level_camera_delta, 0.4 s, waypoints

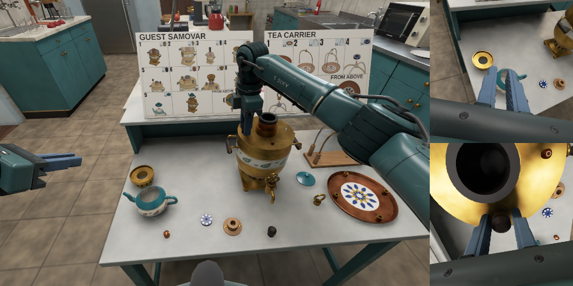R 94 356 494, 2 100 -1, 15 -1 -99, 30. L -306 299 299, 36 58 73, 90 0 -44, 14. Base. Camera 1347, 0 64 76, 100 0 0

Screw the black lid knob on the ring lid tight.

R500499500499405501500 B500500500
